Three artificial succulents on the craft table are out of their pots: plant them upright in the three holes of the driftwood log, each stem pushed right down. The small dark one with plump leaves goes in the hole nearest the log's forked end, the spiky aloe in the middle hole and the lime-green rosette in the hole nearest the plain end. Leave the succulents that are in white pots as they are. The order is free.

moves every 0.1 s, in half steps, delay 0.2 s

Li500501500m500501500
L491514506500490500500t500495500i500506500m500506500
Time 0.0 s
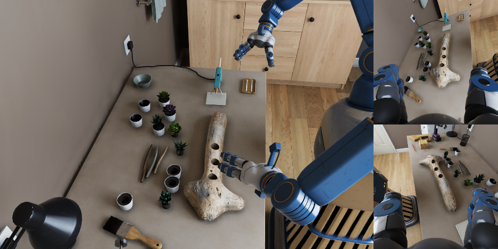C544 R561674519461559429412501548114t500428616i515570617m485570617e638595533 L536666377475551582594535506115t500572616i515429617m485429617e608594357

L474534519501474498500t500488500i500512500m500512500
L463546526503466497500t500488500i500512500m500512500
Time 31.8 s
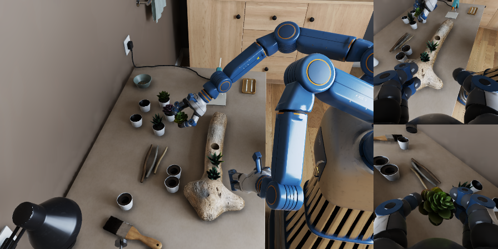C544 R488722487425555462445482582047t500465616i515532617m484538618e593657528 L540702397473560575595504531056t500540616i516462617m485461617e574620412

R570500452498462500500
R571500454498462500500
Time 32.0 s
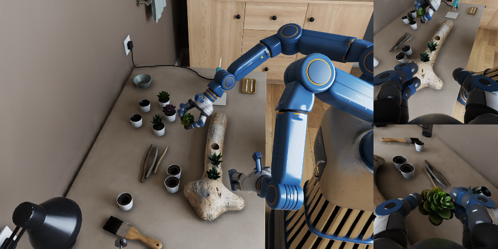C544 R495721482431555452434482573047t500465616i515532617m484538618e598663535 L540702397473560575595504531056t500540616i516462617m485461617e574620412

R569500454498462500500
R567504453500462500500
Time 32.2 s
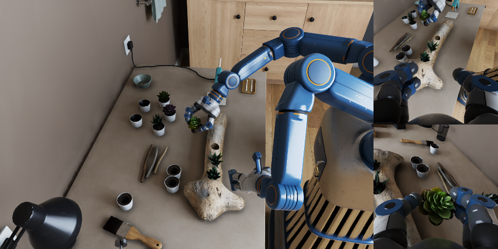C544 R503721476439554443425482563047t500465616i515532617m484538618e603669538 L540702397473560575595504531056t500540616i516462617m485461617e574620412

R565508453500462500500
R551516463500472500500
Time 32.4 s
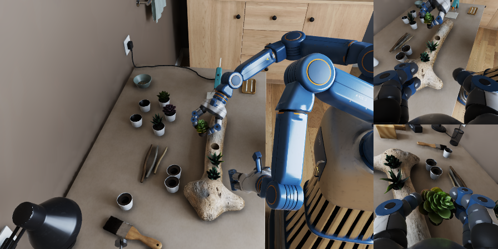C544 R510721471447554435417482552047t500465616i515532617m484538618e606674540 L540702397473560575595504531056t500540616i516462617m485461617e574620412

R534526477498484500500
R518524489
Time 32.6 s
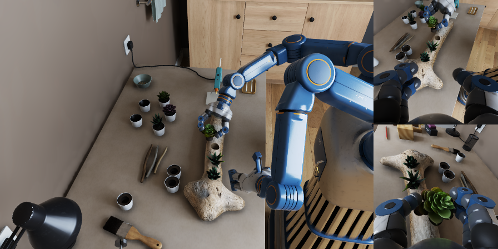C544 R516722466456554428411481540047t500465616i515532617m484538618e607678541 L540702397473560575595504531056t500540616i516462617m485461617e574620412

R507512496
hold
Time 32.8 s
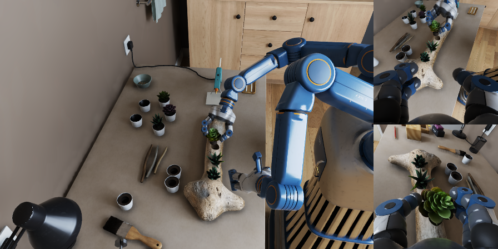C544 R519725464459554426409481537047t500465616i515532617m484538618e608681540 L540702397473560575595504531056t500540616i516462617m485461617e574620412

hold
R500500500
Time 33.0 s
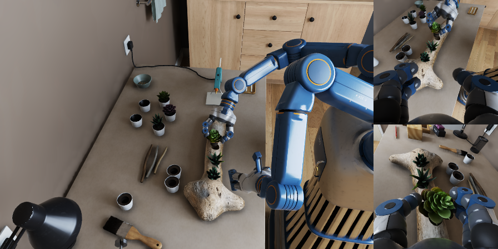C544 R520726464459554426409481537047t500465616i515532617m484538618e609683540 L540702397473560575595504531056t500540616i516462617m485461617e574620412

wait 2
R502500500
R504502501501500498500t500503500m502494499
R504508501
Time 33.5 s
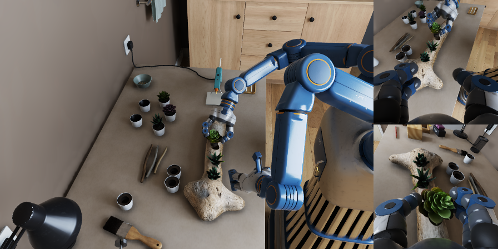C544 R520726464459554426409481537047t500465616i515532617m484538618e609683540 L540702397473560575595504531056t500540616i516462617m485461617e574620412

R502514500
R502522500
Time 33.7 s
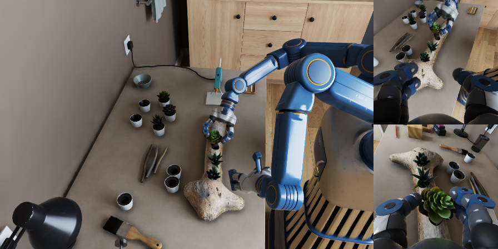C544 R520727464460555426409482537047t500465616i515532617m485538618e609682540 L540702397473560575595504531056t500540616i516462617m485461617e574620412

R500524500
R500526500
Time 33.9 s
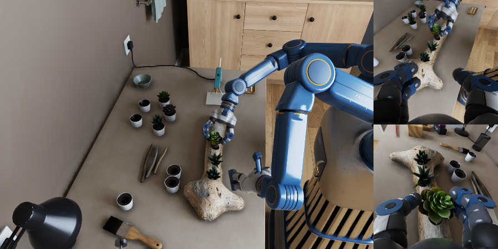C544 R520729464460555426409482536048t500465616i515532617m485538618e609683540 L540702397473560575595504531056t500540616i516462617m485461617e574620412

R502526500
R502524500
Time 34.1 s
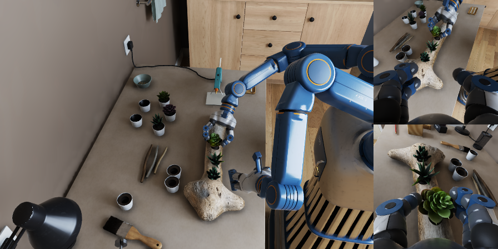C544 R520732464460555426409482536048t500465616i515532617m485538618e609685539 L540702397473560575595504531056t500540616i516462617m485461617e574620412

R500520500
R500516500
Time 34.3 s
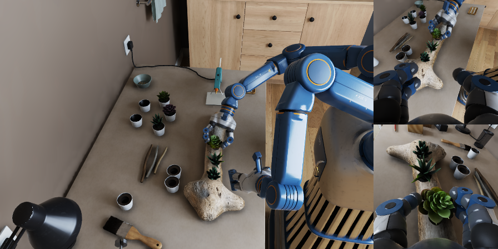C544 R520735464460555426409482536048t500465616i515532617m485538618e609687538 L540702397473560575595504531056t500540616i516462617m485461617e574620412

R500510500
hold
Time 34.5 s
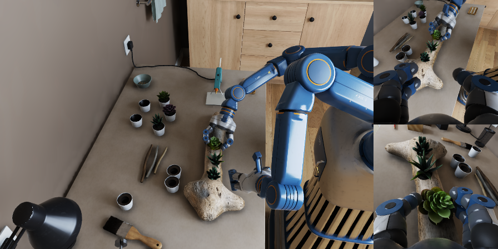C544 R520737464460555426409482536048t500465616i515532617m485538618e609689537 L540702397473560575595504531056t500540616i516462617m485461617e574620412

hold
R500498500t500503499m500495499
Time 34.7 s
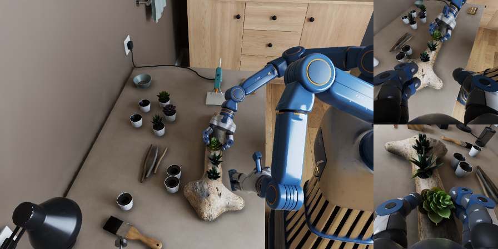C544 R520738464460555426409482536047t500465616i515532617m486538618e609690537 L540702397473560575595504531056t500540616i516462617m485461617e574620412

Rt500501500m500498500
R500496500t500499500i500501500m500501500
Rt500499500i500502500m500502500
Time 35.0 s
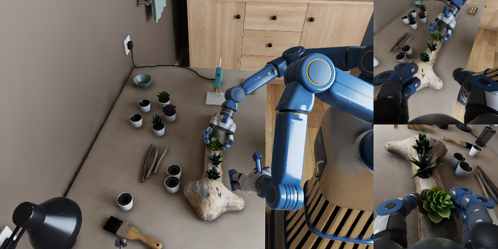C544 R520738464460555426409482537047t500465616i515532617m486538618e609690537 L540702397473560575595504531056t500540616i516462617m485461617e574620412

Rt500498500i500503500m500502500
R502496500t500497500i500503500m500503500
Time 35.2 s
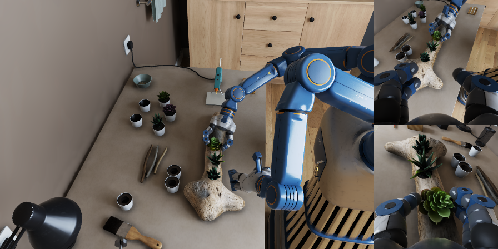C544 R520737464460555427409482537049t500464616i515532617m485539618e609690537 L540702397473560575595504531056t500540616i516462617m485461617e574620412

Rt500493500i500507500m500505500
R500496502t500489499i500512500m500510499e497488503
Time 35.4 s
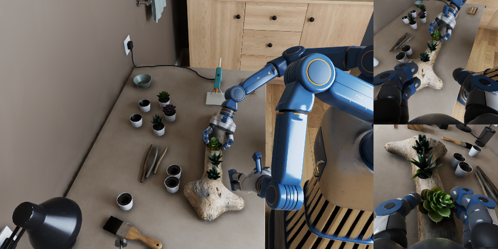C544 R520737464460555426409482537051t500463616i515534617m485540618e609690537 L540702397473560575595504531056t500540616i516462617m485461617e574620412

R504482507t500487499i500515500m500512499e499480511
R510464514m499509499e507474521
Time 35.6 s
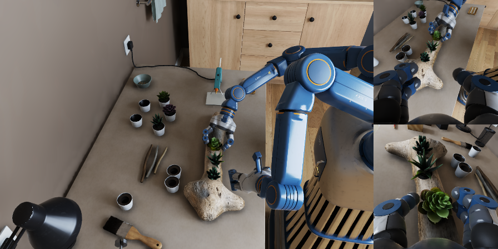C544 R520737464460555426409482537057t500460616i515537617m485542618e609689537 L540702397473560575595504531056t500540616i516462617m485461617e574620412

R516442525m499504500e514462534
R524426531t500497500e523450542
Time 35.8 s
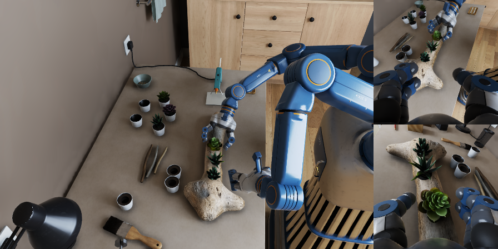C544 R521734465460555427409482537071t500452616i515545618m485548617e609687538 L540702397473560575595504531056t500540616i516462617m485461617e574620412

R537426540e536454547
R551430547
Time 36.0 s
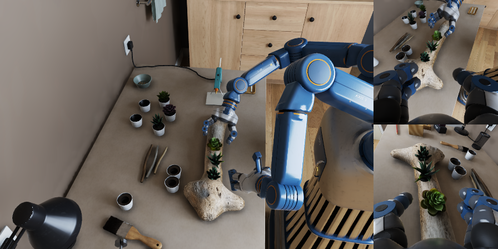C544 R523727468460555427409482537078t500449616i515549617m485551617e611683542 L540702397473560575595504531056t500540616i516462617m485461617e574620412

R562442553
R569452553
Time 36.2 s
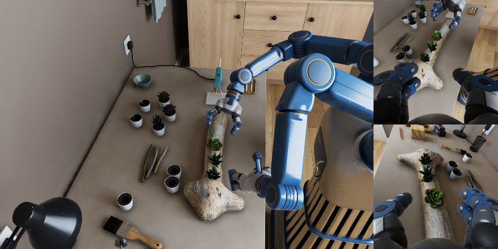C544 R527719473460555427409482537079t500448616i515550617m485551617e615677547 L540702397473560575595504531056t500540616i516462617m485461617e574620412

R566460550
R559466545
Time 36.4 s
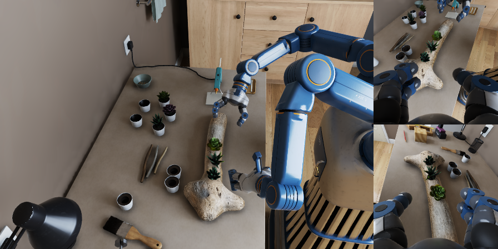C544 R535713479460555427409482537080t500448616i515550617m485551618e622673553 L540702397473560575595504531056t500540616i516462617m485461617e574620412

R548474536
R535480526
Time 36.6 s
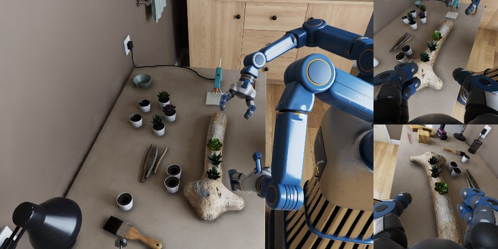C544 R542709484460555427409482537080t500448616i515550617m485551618e630670558 L540702397473560575595504531056t500540616i516462617m485461617e574620412

R518488514
hold
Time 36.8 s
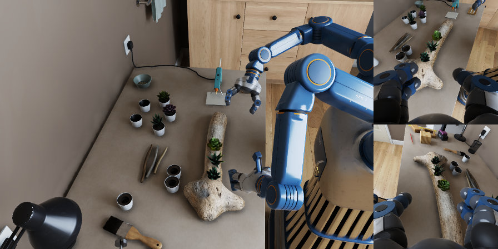C544 R547706488460555427409482537080t500448616i515550617m485551618e637668561 L540702397473560575595504531056t500540616i516462617m485461617e574620412

hold
hold
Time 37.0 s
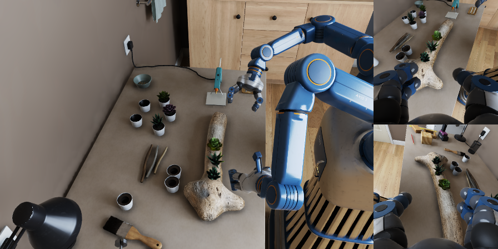C544 R548705489460555427409482537080t500448616i515550617m485551618e640668562 L540702397473560575595504531056t500540616i516462617m485461617e574620412

hold
hold
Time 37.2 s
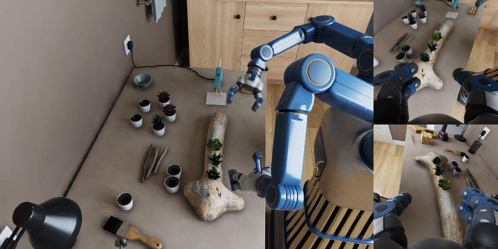C544 R548705489460555427409482537080t500448616i515550617m485551618e640668562 L540702397473560575595504531056t500540616i516462617m485461617e574620412

hold
hold
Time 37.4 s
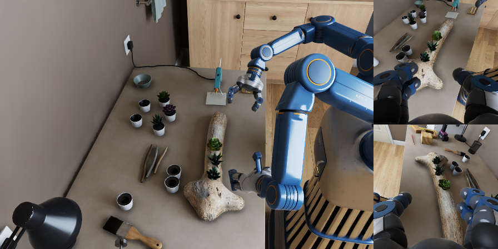C544 R548705489460555426409482536080t500448616i515550617m485551618e640668562 L540702397473560575595504531056t500540616i516462617m485461617e574620412

hold
hold
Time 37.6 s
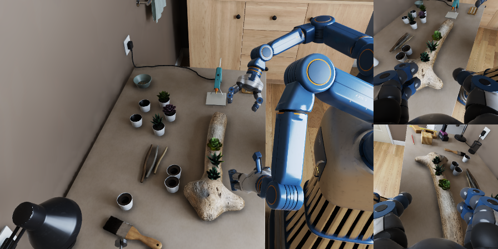C544 R548705489460555426409482536080t500448616i515550617m485551618e640668562 L540702397473560575595504531056t500540616i516462617m485461617e574620412

hold
hold
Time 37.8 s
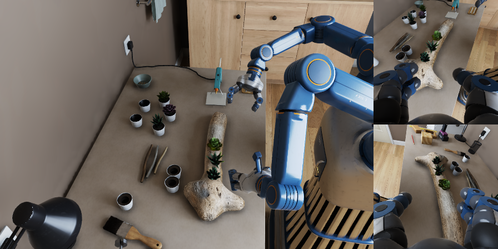C544 R548705489460555426409482536080t500448616i515550617m485551618e640668562 L540702397473560575595504531056t500540616i516462617m485461617e574620412

done
